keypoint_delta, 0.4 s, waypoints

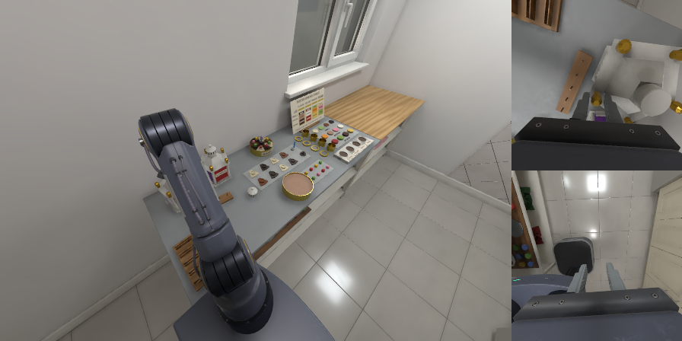R 452 481 -85, 0 100 0, 68 0 -73, 35. L -324 638 524, 0 100 0, -81 0 59, 27. Base. Head 47 46. Camera 795, 0 72 69, 100 0 0

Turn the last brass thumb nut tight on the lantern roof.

R500500500500500500500500500 L501500500507500490492499510 B500500500 E499500
